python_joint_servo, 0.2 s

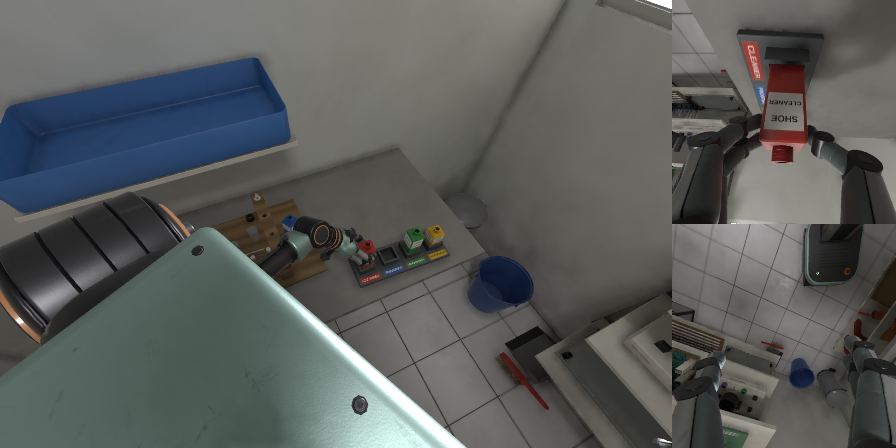R joints -6 77 124 76 -92 -57, 375 -404 368, 0 0 -100, 0 100 0, 126, tips 0 -75 146, 12 74 147, -12 74 147. L joints -10 17 93 43 -48 -131, 495 251 128, 58 -35 -74, 50 86 -1, 39, tips 0 28 145, 12 -28 147, -12 -28 146. Torso joints 925. Base. Head 40 55. Camera 108 45 875, 44 37 -82, 64 -77 0
right.servo_j([-0.107, 1.346, 2.159, 1.325, -1.605, -0.999])
right.gripper.move(0.126)
right.move_thumb(0.000, -0.075, 0.146)
right.move_index(0.012, 0.074, 0.147)
right.move_middle(-0.012, 0.074, 0.147)
left.servo_j([-0.170, 0.291, 1.627, 0.758, -0.843, -2.283])
left.gripper.move(0.039)
left.move_thumb(0.000, 0.028, 0.145)
left.move_index(0.012, -0.028, 0.147)
left.move_middle(-0.012, -0.028, 0.146)
torso.move(0.925)
base.move(0.000, 0.000, 0.000)
head.move(0.696, 0.961)

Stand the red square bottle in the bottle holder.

right.servo_j([-0.106, 1.344, 2.159, 1.325, -1.607, -0.999])
left.servo_j([-0.165, 0.285, 1.605, 0.763, -0.831, -2.301])
left.gripper.move(0.024)
left.move_thumb(0.000, 0.011, 0.140)
left.move_index(0.012, -0.014, 0.143)
left.move_middle(-0.012, -0.014, 0.143)
head.move(0.694, 0.961)
